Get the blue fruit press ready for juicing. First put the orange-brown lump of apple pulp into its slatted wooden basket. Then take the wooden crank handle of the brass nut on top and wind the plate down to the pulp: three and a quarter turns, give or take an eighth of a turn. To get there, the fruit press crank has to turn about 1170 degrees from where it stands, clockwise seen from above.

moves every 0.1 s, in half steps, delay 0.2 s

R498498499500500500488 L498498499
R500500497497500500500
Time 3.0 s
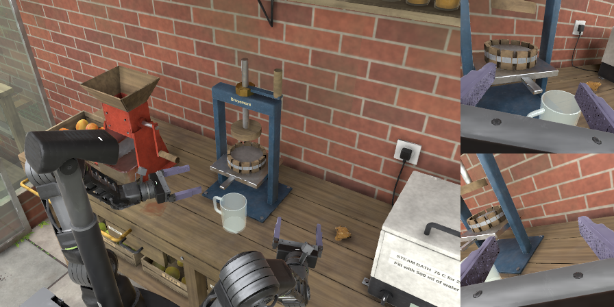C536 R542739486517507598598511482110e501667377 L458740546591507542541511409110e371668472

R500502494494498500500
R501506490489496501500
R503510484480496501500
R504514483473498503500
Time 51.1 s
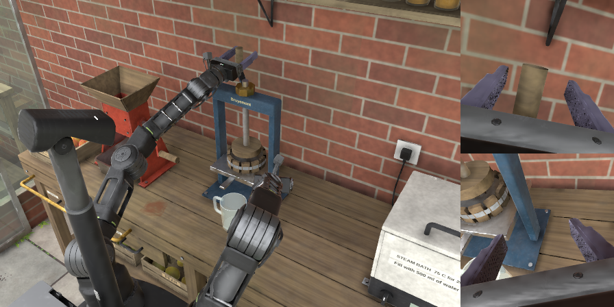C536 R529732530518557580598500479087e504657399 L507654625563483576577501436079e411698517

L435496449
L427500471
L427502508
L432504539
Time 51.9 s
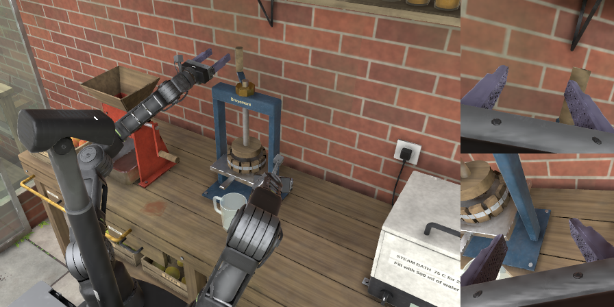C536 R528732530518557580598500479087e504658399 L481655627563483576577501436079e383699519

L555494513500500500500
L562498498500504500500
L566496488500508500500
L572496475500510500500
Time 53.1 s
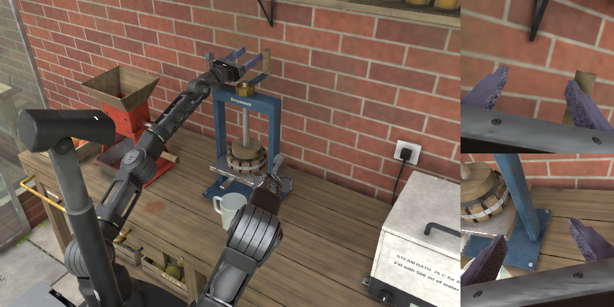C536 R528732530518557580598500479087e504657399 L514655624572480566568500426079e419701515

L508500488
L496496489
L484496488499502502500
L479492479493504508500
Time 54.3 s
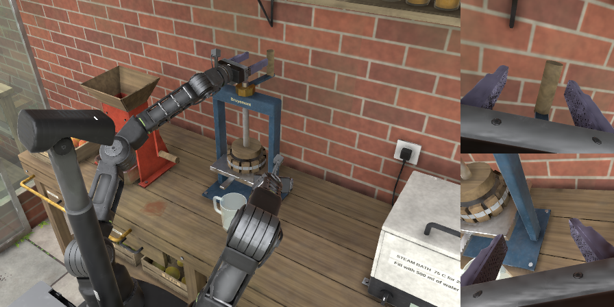C536 R528732530518557580598500479087e504657399 L517653606568499573573501432079e406686511

L550500479508468494500
L542500491511474494500
L534502503512480492500
L522506514515486492500
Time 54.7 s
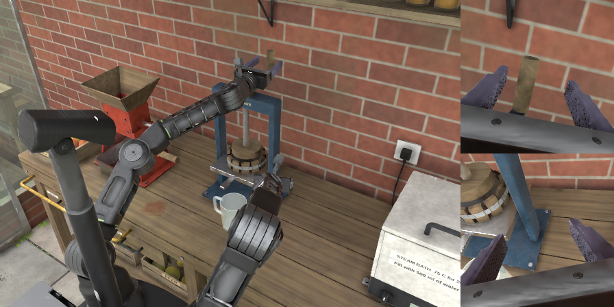C536 R529732530518557580598500479087e504657399 L528654601549494587587501451079e421686505

L511508520518494492500
L503506521514500493500
L500502516
L503500505501504498500
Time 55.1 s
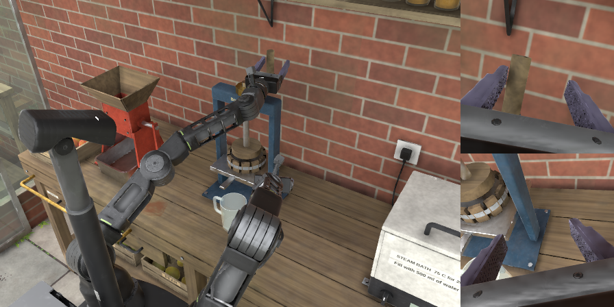C536 R529732530518557580598500479087e504657399 L533656605541481589591501459079e436693501

L505500497500508500500
L514498491499514502500
L527498487496520502500
L538500475493524505500
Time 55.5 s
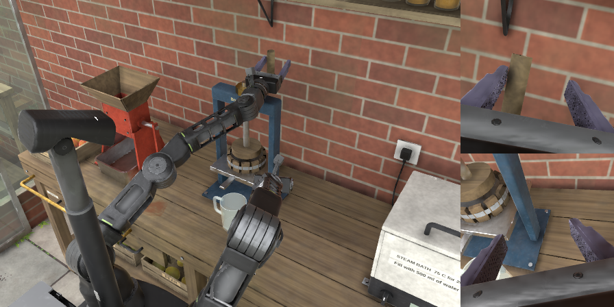C536 R528732530518557580598500479087e504657399 L534656606544480588589501455080e437695501

L540500463492524506500
L533496462492520506500
L520496467493512505500
L507496480493504505460
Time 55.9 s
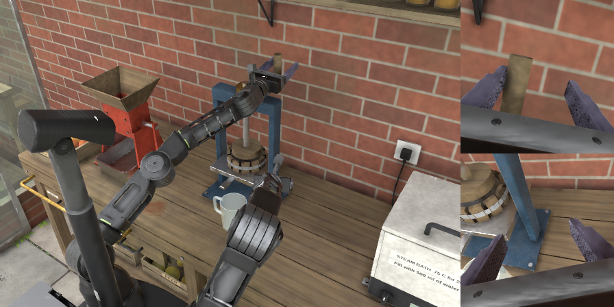C536 R529732530518557580598500479087e504657399 L542656601558486580581501441080e436694501

L491498492493498505460
L480498501495498503460
L474496506499498502500
L478496504500500500460
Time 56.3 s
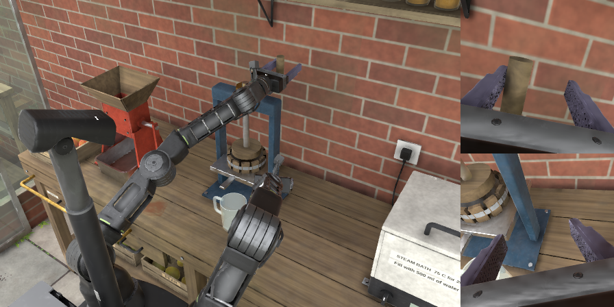C536 R529732530518557580598500479087e504657399 L543655597560492579580500440078e437692500

L486498501500500500460
L494500498500500500460
L498498496500500500460
L501498496500500500463
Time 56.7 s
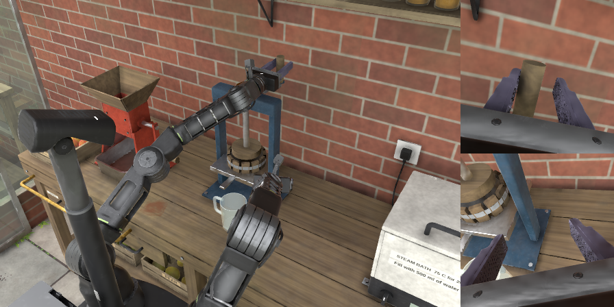C536 R528732530518557580598500479087e504657399 L540655599560493580580500440042e432691502

hold
hold
L504500483499500502500
L506500463497502503500
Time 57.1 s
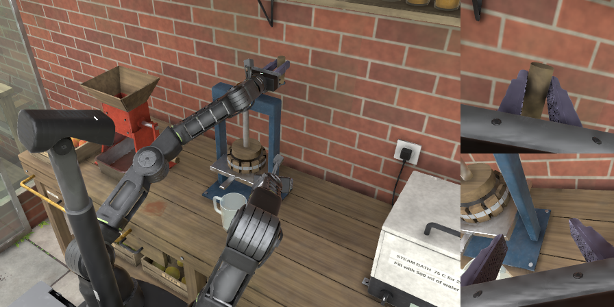C536 R528732530518557580598500479087e504657399 L539655599560493580580500440028e432691502

L504500435496502505500
L497502412493500505500
L481502399492498506500
L467500397491500508500
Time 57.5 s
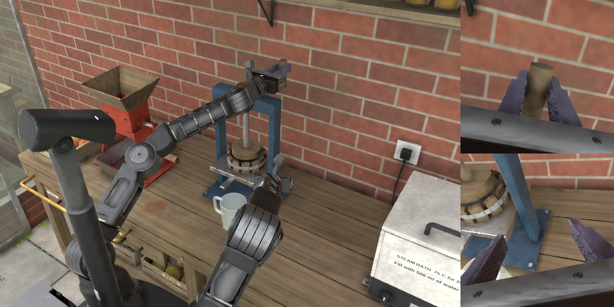C536 R529732530518557580598500479087e504657399 L540655590561497579579500439028e426687503

L451500407491500508500
L437500414492498506500
L425500427492498506500
L415500442491498508500
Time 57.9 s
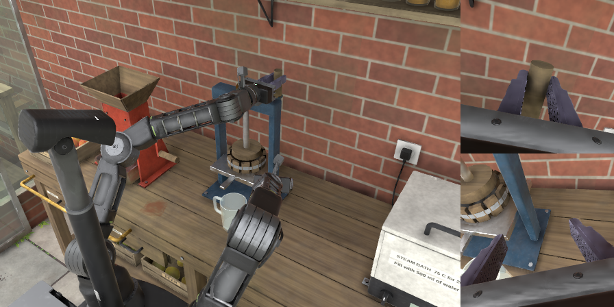C536 R529732530518557580598500479087e504657399 L532656569562505578578500438028e411676501

L405500460489490509500
L395500478489482509500
L388502501488474508500
L384502524489468506500
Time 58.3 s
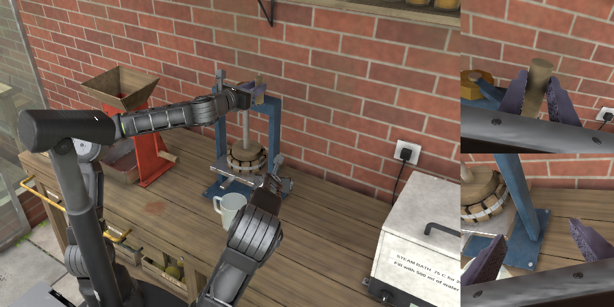C536 R529732530518557580598500479087e504657399 L514656557560515579579500439028e393665493

L393502545492470506500
R499500502 L408502555493476505540
L433502550496484502540
L459502538500490500540
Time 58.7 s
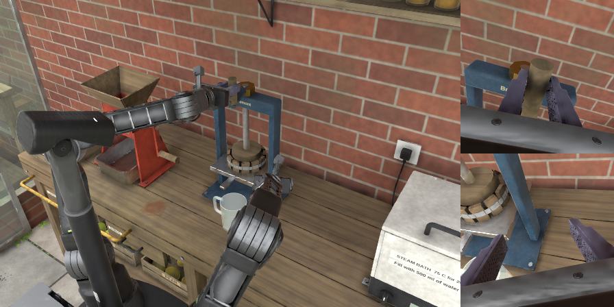C536 R528732530518557580598500479087e504658400 L492656560546524586588500453028e382659481

L480502523500494500540
R498498499 L488502516500494500540
R497498500 L497496503500498500540
L498494496502498501533
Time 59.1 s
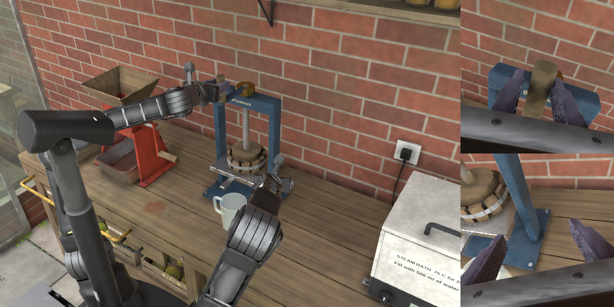C536 R529732530518557580598500479087e504658400 L485657566541525588590500457041e380657476

hold
hold
hold
hold
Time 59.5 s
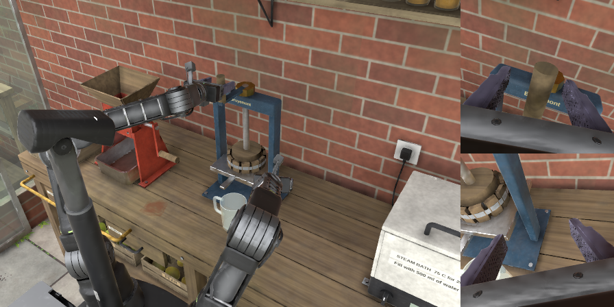C536 R528732530518557580598500479087e504658399 L485656566540525588591501458077e380657477

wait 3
L497500500
hold
hold
R500498497
hold
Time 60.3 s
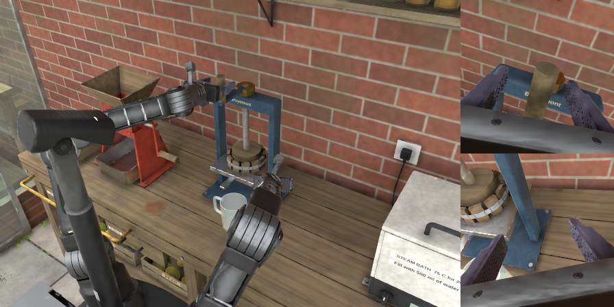C536 R528732530518557580598500479087e504658399 L485657567540525588591501458079e380657477

L497496492
L493494483
L485490468
L477486453
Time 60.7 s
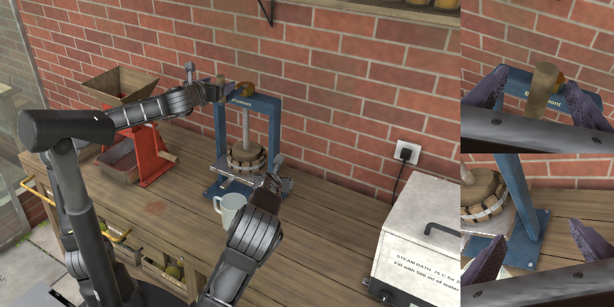C536 R529732530518557580598500479087e504658399 L485656566540525588591501458079e380657477

L472484441
L471488435497500500500e496482391
L470494434493500502500
L468500436492500503500
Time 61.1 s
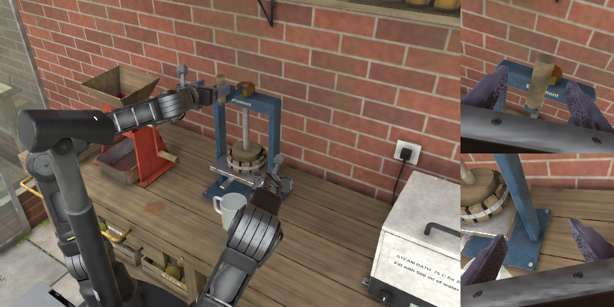C536 R528732530518557580598500479087e504658399 L480654556540525588591501458079e378653462

L473504445492500503500
L482504463493500502500
L489502480496500502500
hold
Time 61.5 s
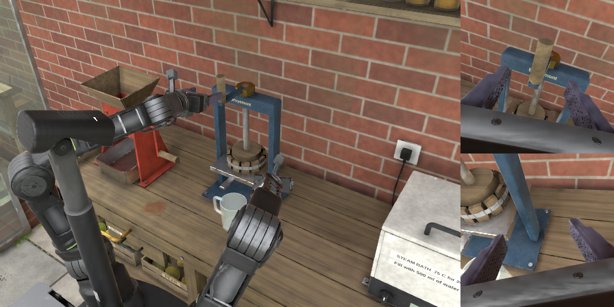C536 R529732530518557580598500479087e504658399 L474654543540530587591500458079e376652444

hold
L498500499
hold
hold
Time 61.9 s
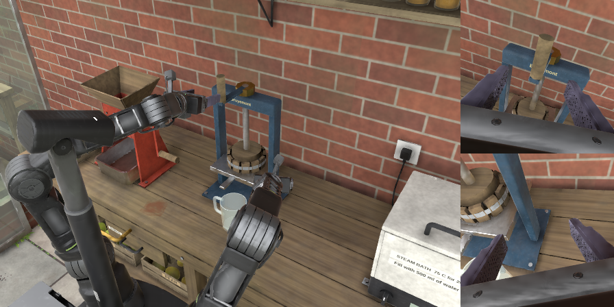C536 R529732530518557580598500479087e504658399 L473654541540531586591500458079e374653442

hold
hold
hold
hold
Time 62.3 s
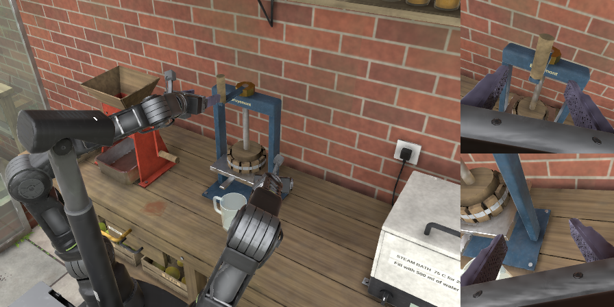C536 R529732530518557580598500479087e504658399 L473655541540531586591500458079e374653442

hold
hold
hold
hold
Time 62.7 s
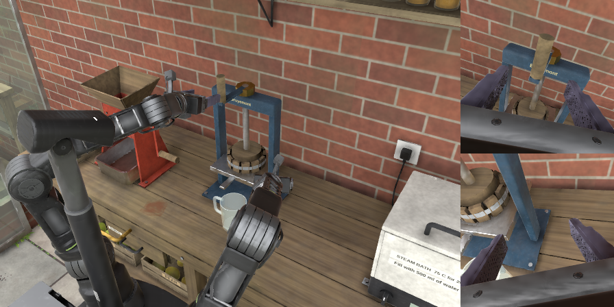C536 R529732530518557580598500479087e504658399 L473655541540531586591500458079e374653442

done
